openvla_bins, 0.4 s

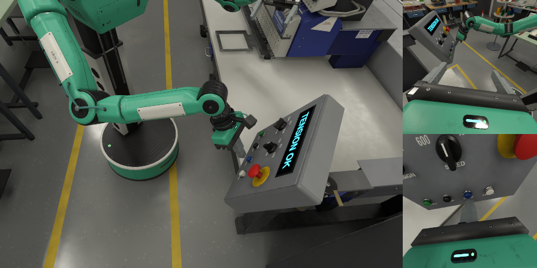R 120 58 698, 44 72 54, -50 70 -52, 0. L 229 -387 780, -48 87 -13, -82 -39 41, 110. Camera 1728, 6 -57 -82

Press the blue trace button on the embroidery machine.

139 135 131 128 128 128 0 128 127 128 128 128 128 255
